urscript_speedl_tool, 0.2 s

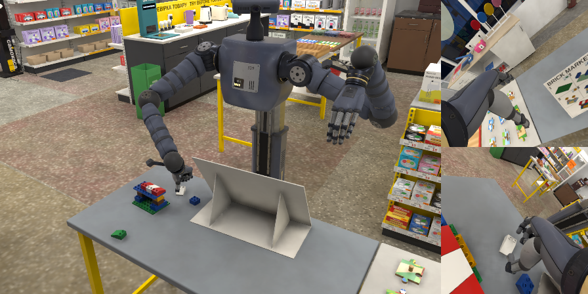R -191 873 1355, 1 100 6, 15 -6 99, 34, tips 15 13 111, 15 81 111, 6 44 74, -10 40 66, -21 39 60. L 336 464 999, 0 100 0, 57 0 82, 96, tips 15 12 123, 21 -106 124, 4 -106 125, -13 -107 122, -28 -104 102. Base. Camera 907, -1 45 89, 100 2 0

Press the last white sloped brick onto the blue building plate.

speedl(in_tool([0.000, -0.001, 0.015, 0.00, 0.00, 0.00]), a=5) # right
rq_move(164) # right
set_thumb([0.000, 0.000, 0.000]) # right
set_index([0.000, 0.000, 0.000]) # right
set_middle([0.000, 0.000, 0.000]) # right
set_ring([0.000, 0.000, 0.000]) # right
set_little([0.000, 0.000, 0.000]) # right
speedl(in_tool([0.000, 0.000, 0.000, 0.00, 0.00, 0.00]), a=5) # left
rq_move(0) # left
set_thumb([0.000, 0.000, 0.000]) # left
set_index([0.000, 0.000, 0.000]) # left
set_middle([0.000, 0.000, 0.000]) # left
set_ring([0.000, 0.000, 0.000]) # left
set_little([0.000, 0.000, 0.000]) # left
set_base([0.000, 0.000, 0.00])
